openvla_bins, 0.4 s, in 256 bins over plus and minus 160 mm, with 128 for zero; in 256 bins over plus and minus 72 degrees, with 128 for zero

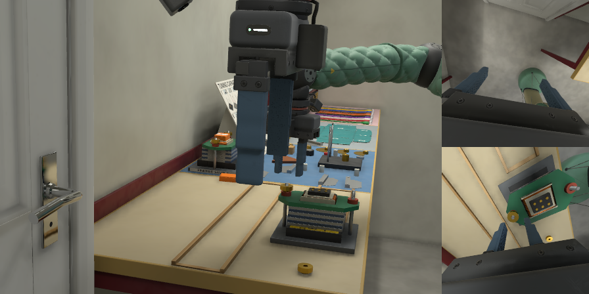R 146 47 1216, -4 98 19, 87 13 -47, 37. L 39 6 499, -4 98 19, 27 -18 95, 110. Base. Camera 422, 4 -98 -19

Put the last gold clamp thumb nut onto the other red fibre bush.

130 128 93 131 71 117 87 128 128 128 128 128 128 255 128 128 128
